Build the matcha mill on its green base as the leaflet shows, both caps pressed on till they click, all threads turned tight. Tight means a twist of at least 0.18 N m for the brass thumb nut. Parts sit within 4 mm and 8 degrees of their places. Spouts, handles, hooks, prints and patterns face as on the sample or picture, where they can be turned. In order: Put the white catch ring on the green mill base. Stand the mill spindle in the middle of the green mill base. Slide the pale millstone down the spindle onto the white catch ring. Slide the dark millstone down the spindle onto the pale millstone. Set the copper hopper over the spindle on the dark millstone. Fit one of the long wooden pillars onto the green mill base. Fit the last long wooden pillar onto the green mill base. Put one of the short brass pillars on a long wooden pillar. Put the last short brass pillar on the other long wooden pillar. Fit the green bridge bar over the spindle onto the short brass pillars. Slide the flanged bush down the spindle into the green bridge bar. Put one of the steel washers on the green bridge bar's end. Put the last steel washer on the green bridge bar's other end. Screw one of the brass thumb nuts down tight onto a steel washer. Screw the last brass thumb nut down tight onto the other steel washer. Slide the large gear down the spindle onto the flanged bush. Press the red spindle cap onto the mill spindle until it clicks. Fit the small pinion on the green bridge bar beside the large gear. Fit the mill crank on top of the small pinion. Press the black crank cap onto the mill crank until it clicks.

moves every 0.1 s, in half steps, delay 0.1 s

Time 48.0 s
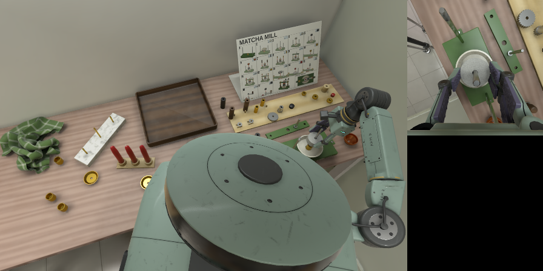C560 R609711373471596504512500599053e610668284

R500526500
R500512500
hold
hold
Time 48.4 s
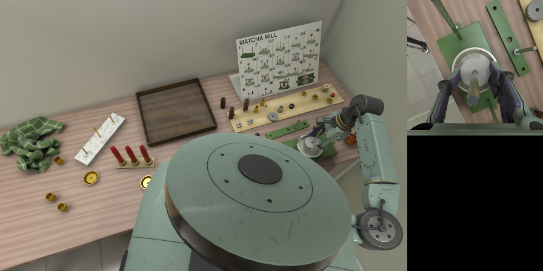C560 R609717373471596504512500599053e610671283

R500500500500500500510
hold
hold
hold
